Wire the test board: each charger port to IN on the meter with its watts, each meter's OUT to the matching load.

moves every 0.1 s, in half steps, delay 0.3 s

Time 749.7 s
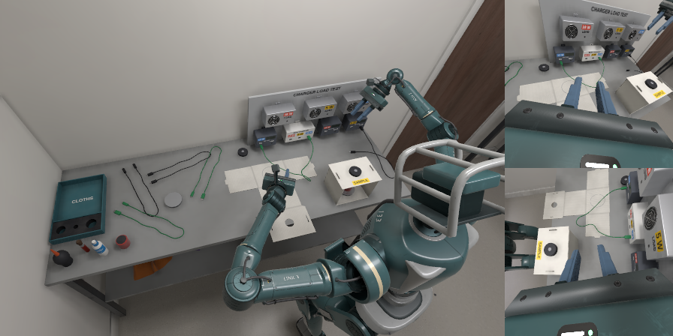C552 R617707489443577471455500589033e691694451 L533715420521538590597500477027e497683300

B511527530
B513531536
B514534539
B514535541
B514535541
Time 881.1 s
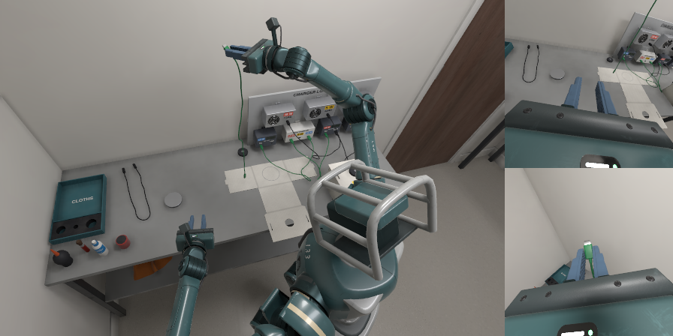C552 R484610446416517552552500585015e588646429 L458715366490538592599500511027e465684241

hold
hold
hold
hold
hold
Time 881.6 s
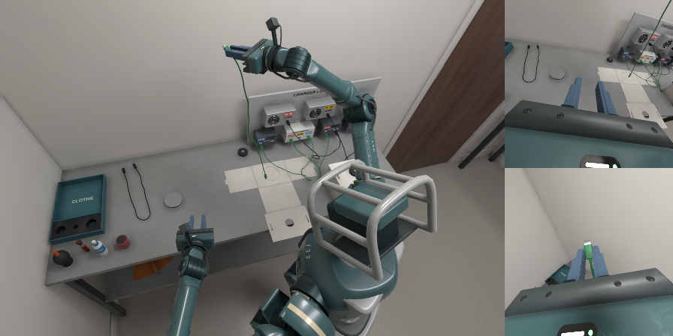C552 R484610446416517552552500585015e588646429 L458715366490538592599500511027e465684241

hold
hold
hold
hold
hold
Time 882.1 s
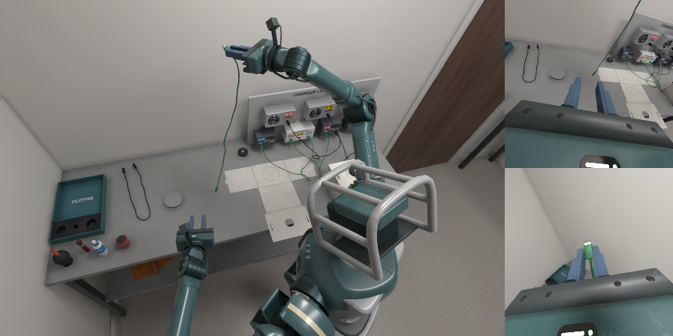C552 R484610446416517552552500585015e588646429 L458715366490538592599500511027e465684241

hold
hold
hold
hold
hold
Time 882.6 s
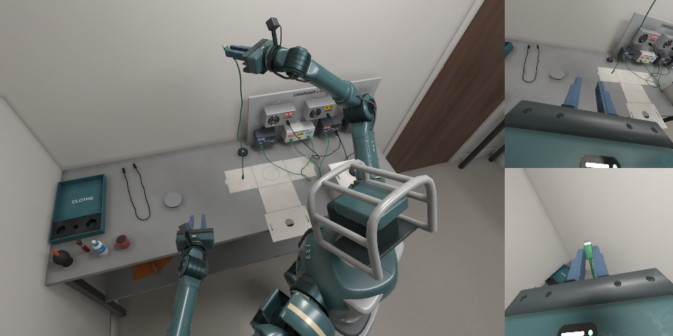C552 R484610446416517552552500585015e588646429 L458715366490538592599500511027e465684241

hold
hold
hold
hold
hold
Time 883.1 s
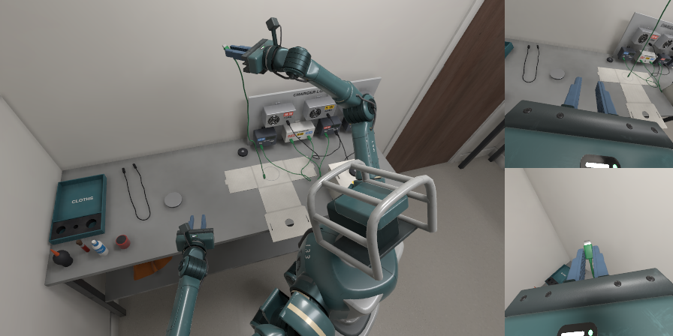C552 R484610446416517552552500585015e588646429 L458715366490538592599500511027e465684241

hold
hold
hold
hold
hold
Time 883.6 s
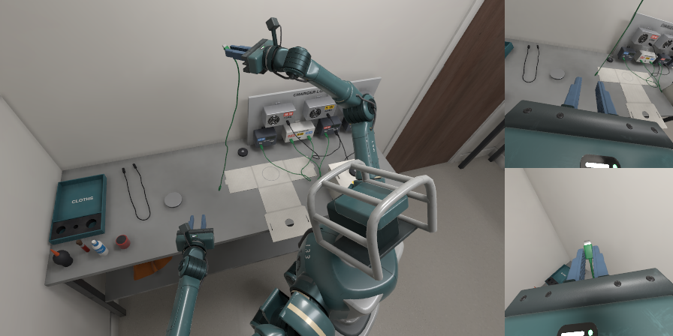C552 R484610446416517552552500585015e588646429 L458715366490538592599500511027e465684241

hold
hold
hold
hold
hold
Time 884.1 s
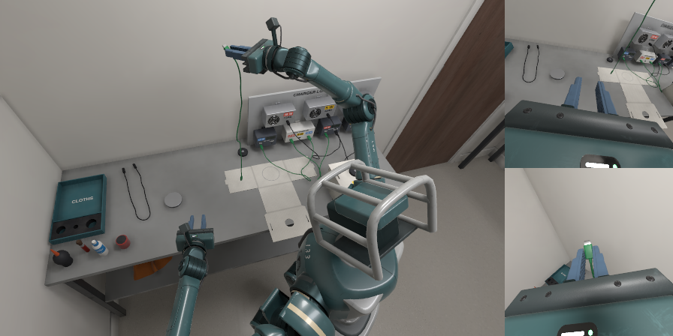C552 R484610446416517552552500585015e588646429 L458715366490538592599500511027e465684241

hold
hold
hold
hold
hold
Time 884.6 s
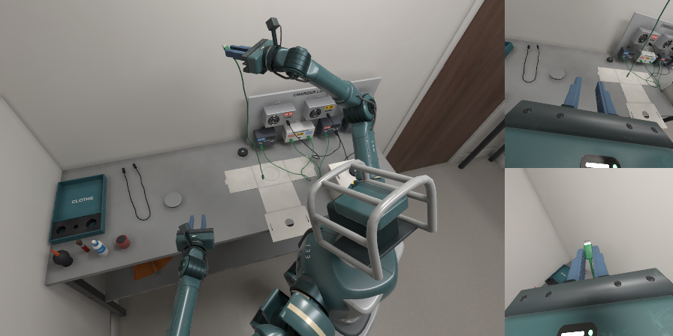C552 R484610446416517552552500585015e588646429 L458715366490538592599500511027e465684241

hold
hold
hold
hold
R496506491500498500500
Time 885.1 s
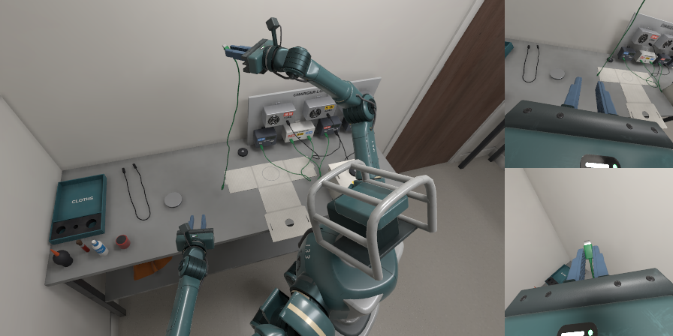C552 R484610446416517552552500585015e588646429 L458715366490538592599500511027e465684241

R492512479500496498500
R484522460497492496500
R477530443497490494500
R471536432497488494500
R471542430497488494500
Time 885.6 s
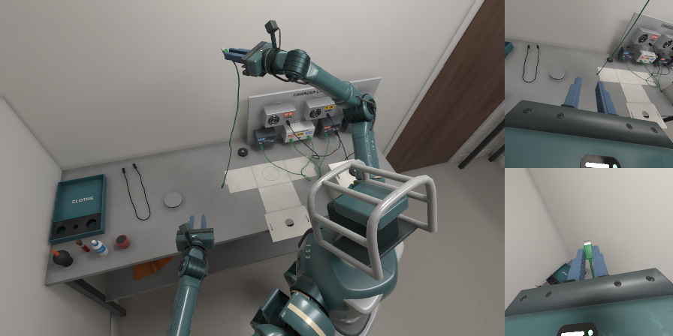C552 R482612442415519549550500587015e588646429 L458715366490538592599500511027e465684241

R479554443494490491500
R488568459494494487500
R501584484493500483500e506512511
R513594504490504481500e515516517
R529596523488508482500e525522524
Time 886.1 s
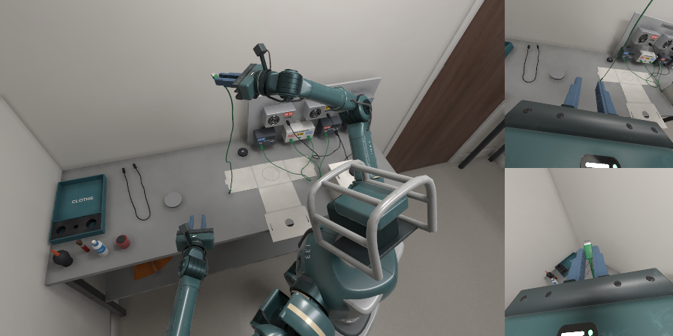C552 R477625426413527540542500591015e585648429 L458715366490538592599500511027e465684241

R540594537488512482500e529526525
R552584549491516483500e537528524
R559576556491518483500e543528523
R566570559489518486500e547528522
R568570561489520486500e549528521
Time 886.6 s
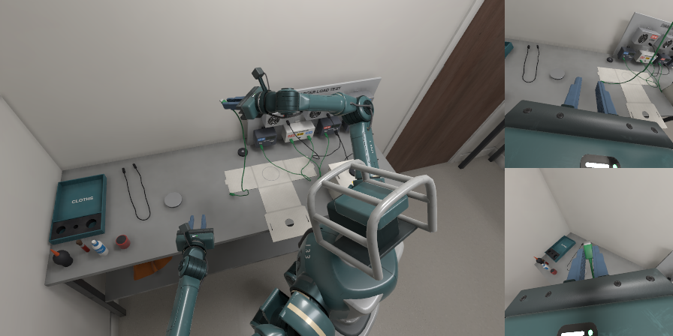C552 R485650433422544544550500587015e592653435 L458715366490538592599500511027e465684241

R569570563489520486500e546530518
R567570563491520485500e546532516
R570568560492520487500e547534514
R572564560490520490500e551536511
R576560559490518492500e554538508
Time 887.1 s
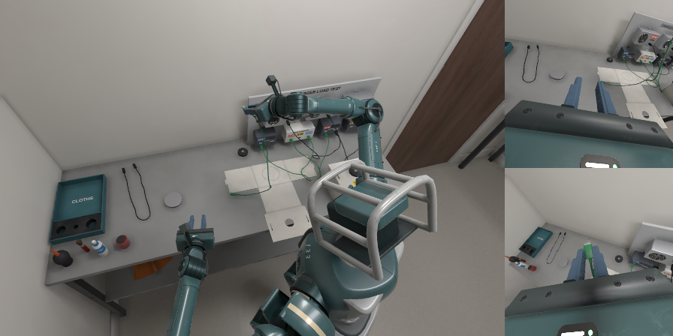C552 R502669449437557552564501577015e605662440 L458715366490538592599500511027e465684241

R578558559492518491500
R578556557492518491500
R578556557493520493500
R580554556491520494500
R580554556491518494500
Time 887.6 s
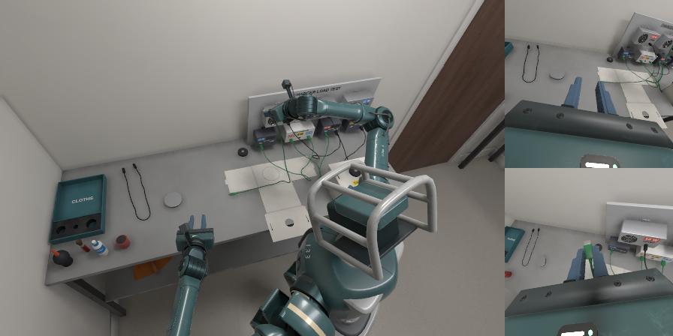C552 R522685465451566557576501565015e619672443 L458715366490538592599500511027e465684241

R580554556493518493500
R581556554493520493500
R582556550493520495500
R584554545495518497500
R580550538495518497500
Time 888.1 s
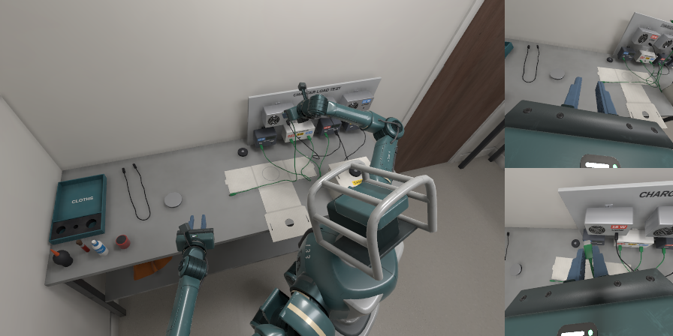C552 R543700480466573559587500550015e633684441 L458715366490538592599500511027e465684241

R573544531495516497500
R555532522498512498500
R535520514500508500500
R516510507
hold
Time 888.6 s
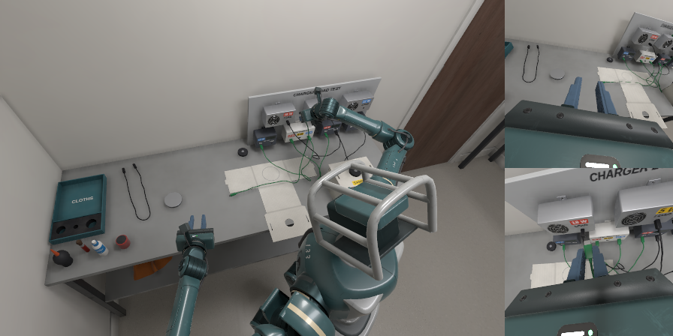C552 R563712490476576560593500537015e644693436 L458715366490538592599500511027e465684241

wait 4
R500498498
hold
R500498500
hold
hold
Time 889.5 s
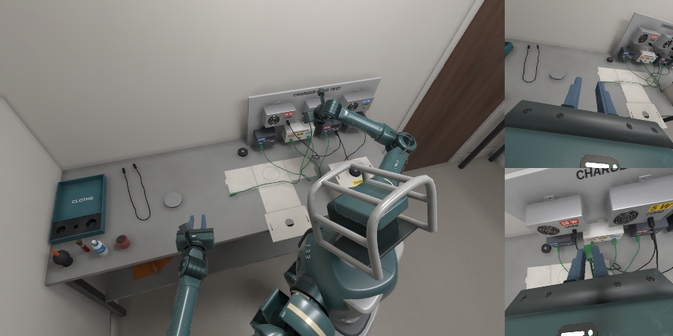C552 R565713490477576561594500535015e645694435 L458715366490538592599500511027e465684241

R503508504
R508520509500502498500
R516538519498504498500
R521552527500506500500
R526564532500506500500
R526572532500506500500
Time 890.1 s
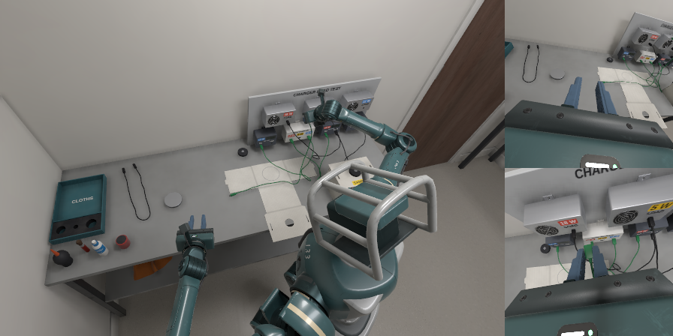C552 R566716492478577561594500535015e646694435 L458715366490538592599500511027e465684241

R522580529500506500500
R514588522
R507596515500502500500
R502600510
R498598509
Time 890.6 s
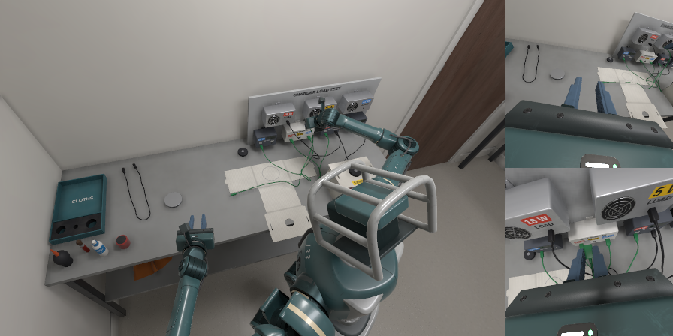C552 R572734500481577561596500529015e649697433 L458715366490538592599500511027e465684241

R496590509
R496572511
R496554513
R498532511
R497516507
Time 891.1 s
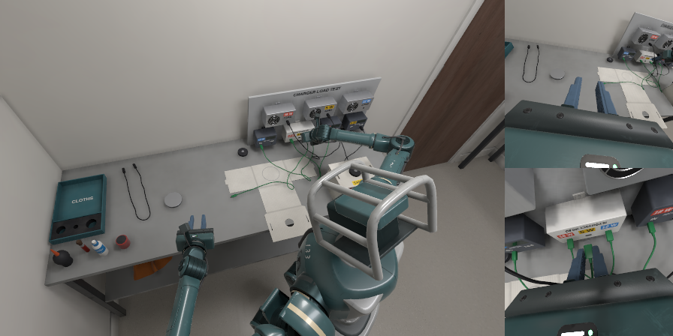C552 R571760503482577561596500529015e644697436 L458715366490538592599500511027e465684241

R499506504
hold
hold
hold
hold
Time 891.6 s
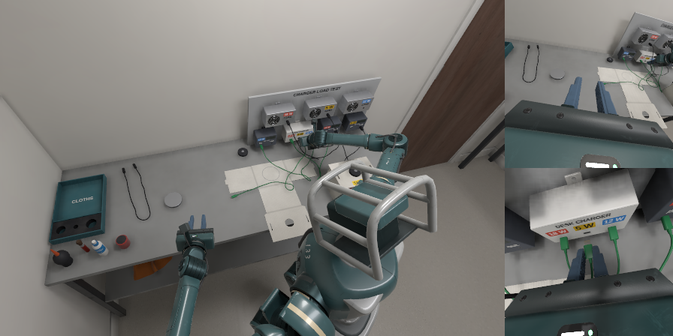C552 R571766505482577561596500529015e642697437 L458715366490538592599500511027e465684241

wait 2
R499504506
R498508513
R497510517
R495508517
R495504517
R497502515
R496500513
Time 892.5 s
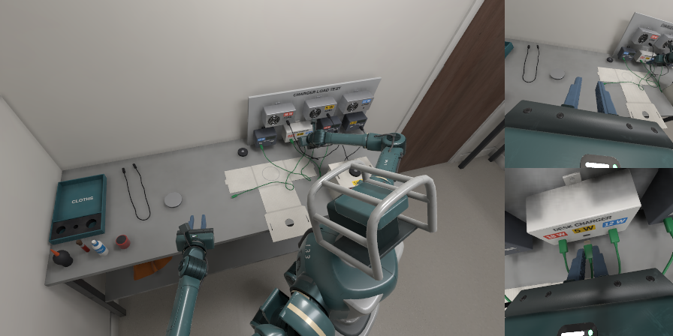C552 R570768508482577561596500528015e639697439 L458715366490538592599500511027e465684241

R496500511
R498500509
R497500507502500502500
hold
hold
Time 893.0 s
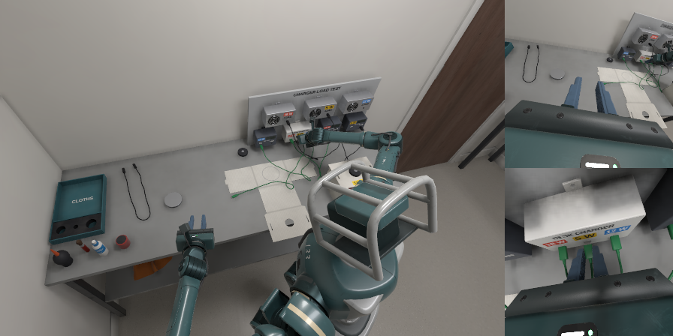C552 R570768510482577561596500528015e638697440 L459715366490538592599500511027e465684241

R496500513
R494498521
R493498526
R491498530
R493498526
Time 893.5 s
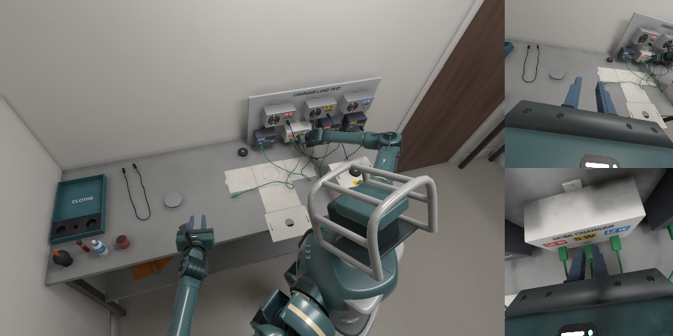C552 R570768511482577561596500528015e637697440 L459715366490538592599500511027e465684241

R494496523
R496498513
R499498504506500501510
R500498502504500501508
hold
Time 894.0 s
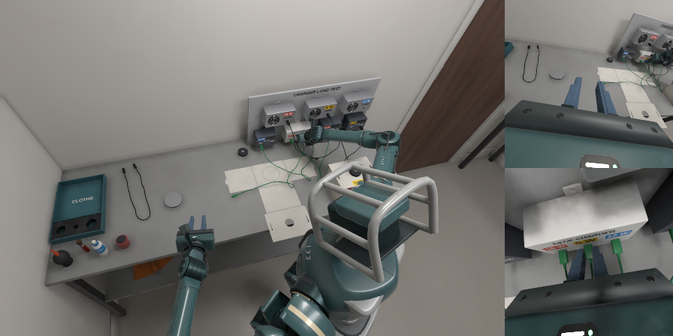C552 R569768512482578560596500528015e636697440 L459715366490537592599500511027e465684241

hold
R502500498
R504496487
R506490477
R507488472
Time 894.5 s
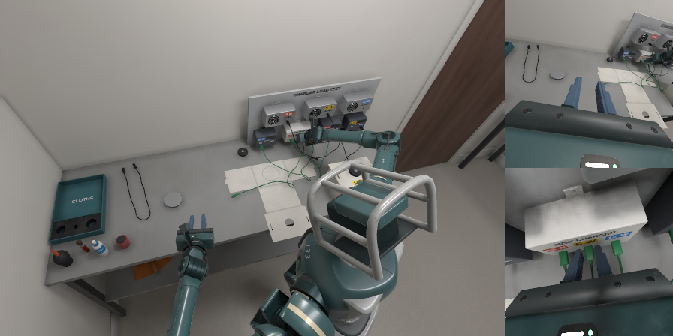C552 R569768513482577561596500528023e637697440 L458715366490538592599500511027e465684241

R507488474
R505494483
hold
hold
hold
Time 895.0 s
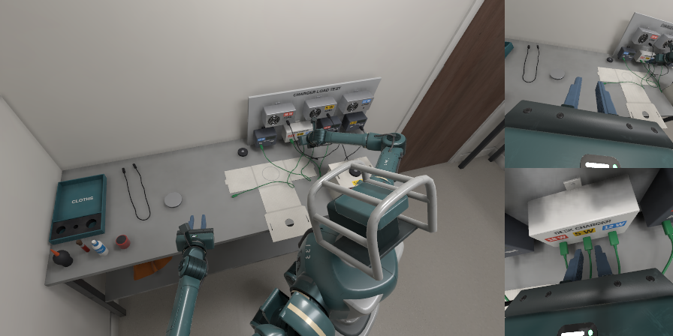C552 R571765507482577561596500528023e642697437 L458715366490538592599500511027e465684241

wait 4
R502492500
R502482500500498500500
R500460498500492500500
R499438494500484500500
R500416490500478500500
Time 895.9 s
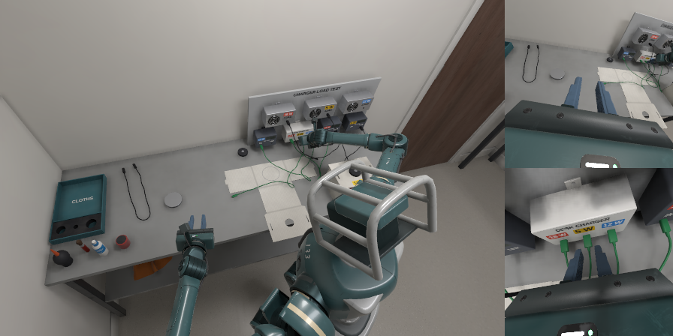C552 R571764506482577561596500529023e643697437 L458715366490538592599500511027e465684241

R502404487500474500500
R497400482500470500500
R494400479500468500500
R491402473500468500500
R488406470498468500500
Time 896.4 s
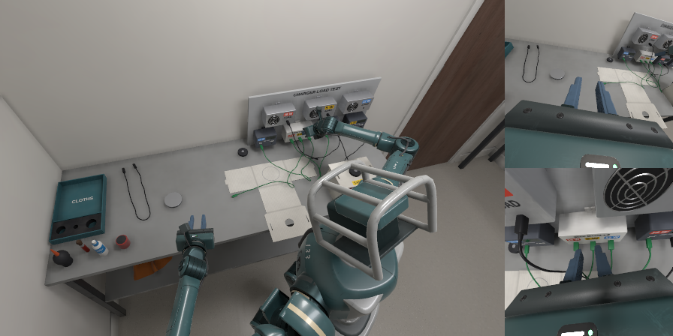C552 R571742503469577557588500548023e650697431 L458715366490538592599500511027e465684241

R477418464498468500500
R466436458500468500500
R446460449500468500500
R430484440500468500500
R419500436500468500500
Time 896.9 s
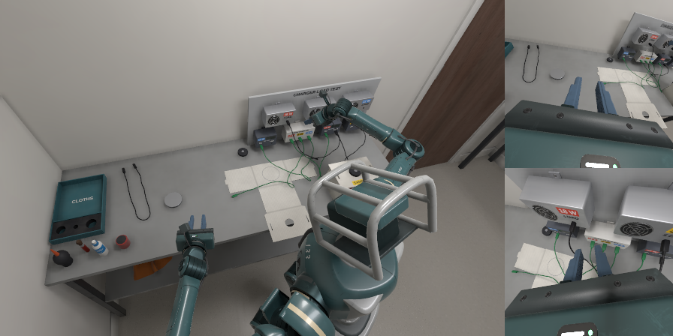C552 R566719494454577545570500571023e652697430 L458715366490538592599500511027e465684241

R415506435500466500500
R414508433500466500500
R414512433500468500500
R417516434500468500500e460482524 Le500500502
R421524437498468500500
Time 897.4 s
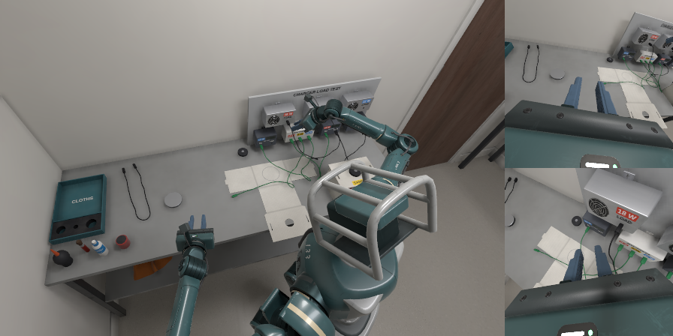C552 R546718477443577530545500589023e645694435 L458715366490538592599500511027e465684241

R431536444500468500500
R437558445498468500500
R440568448498468500500
R440572452500468500500
R442576452500468502500e448500518
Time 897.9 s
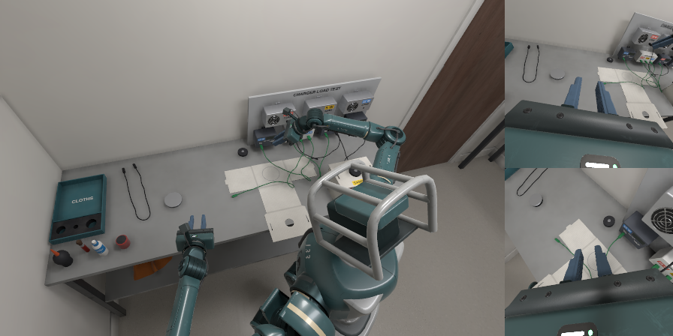C552 R526726460437577511518500598023e634691441 L458715366490538592599500511027e465684241

R442576452500468502500e441504519
R442574452500468500500
R442576450500468500500
R442578452500468500500
R444574451500468500500
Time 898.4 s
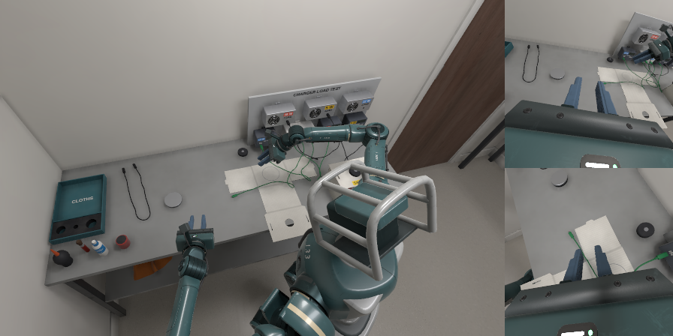C552 R510746447436577492488500599023e619693446 L458715366490538592599500511027e465684241

R447570455500470500500
R452562460500474502500
R466546470500480500500
R478528482500488500500
R490512492500494500500
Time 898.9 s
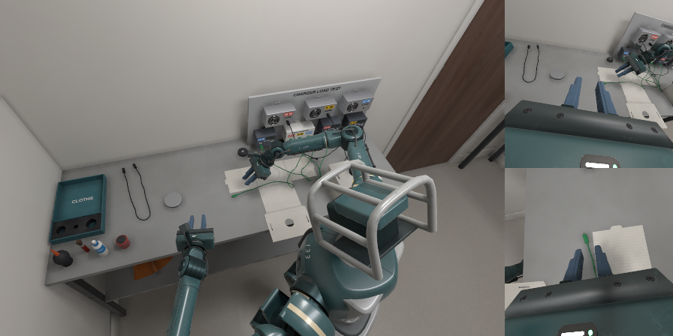C552 R495765435441577475461500592023e600702448 L458715366490538592599500511027e465684241

hold
hold
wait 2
R500498502
hold
hold
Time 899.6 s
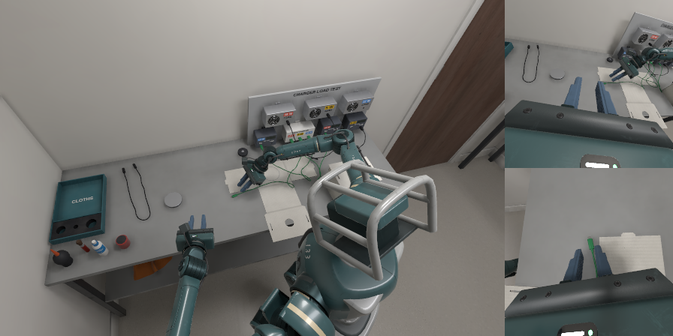C552 R493769432443577472456500590023e595704448 L458715366490538592599500511027e465684241

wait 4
R493510497
R484520493500498500497
R475532488
R471538487
R476538490500498500500
R485530495
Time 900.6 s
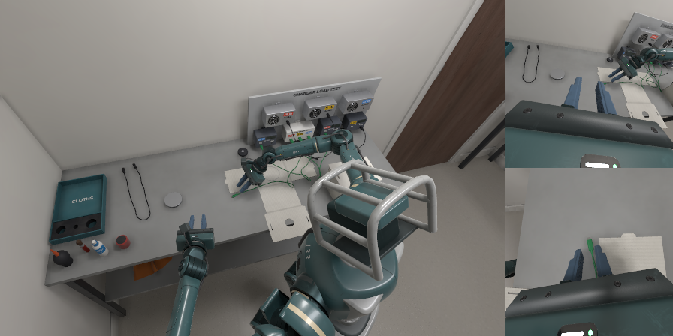C552 R491772432443577471455500589020e592706447 L458715366490538592599500511027e465684241

R493524497
R498520498
R500516500
R500510500
hold
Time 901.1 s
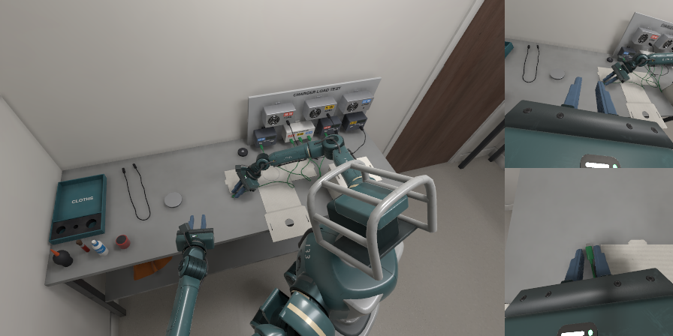C552 R486780430443577470454500589020e587711445 L458715366490538592599500511027e465684241

hold
R500508500500500500480
hold
hold
hold
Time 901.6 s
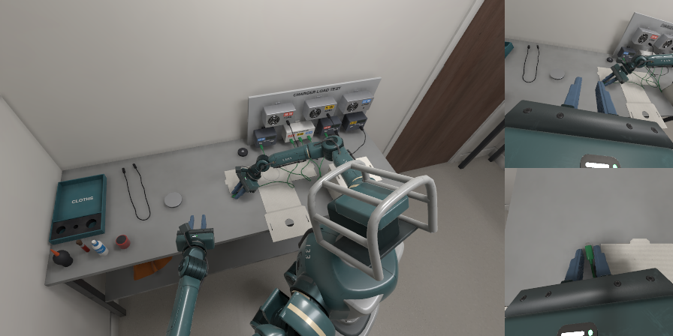C552 R486781430443576470454500589015e587712445 L459715366490538592599500511027e465684241

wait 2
R498500502
R500490502e496486503
R503468506500504500500
R510444508500508500500
R520428519500516500500
R528418529500522500500
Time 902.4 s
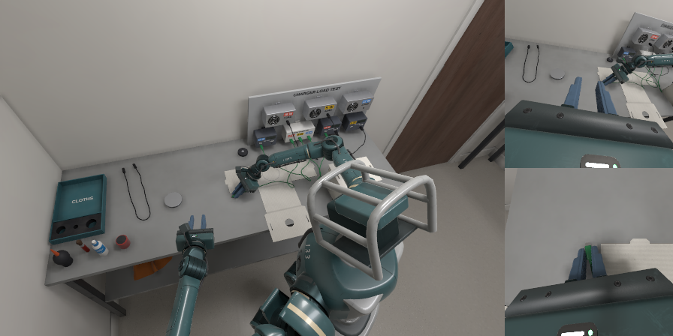C552 R486780430443577470454500589011e587709446 L458715366490538592599500511027e465684241

R533408537500528500500
R538406538500532498500
R540406539500532500500
R540406539500532500500
R543410543500534500500e553458492
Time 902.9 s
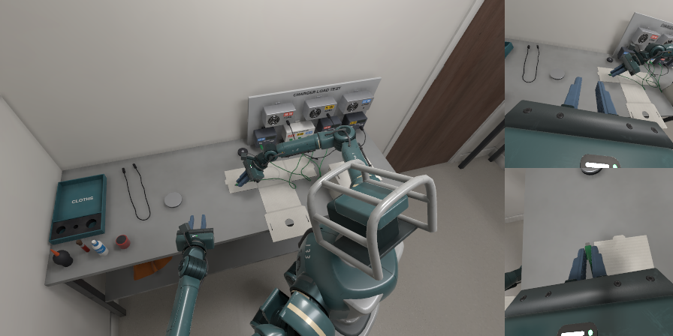C552 R493758437438576482472500596011e600695448 L458715366490538592599500511027e465684241

R545416547500534500500
R555428553500532500500
R562438562500532498500
R567446567500534498500
R570448568500534500500
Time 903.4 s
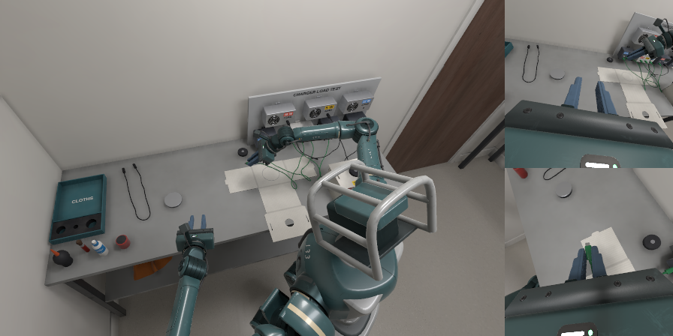C552 R504735448435576501502500600011e616687446 L458715366490538592599500511027e465684241

R572450570500534500500
R572448572500534500500
R573448574500534500500
R570450572500534500500
R565454565502532498500
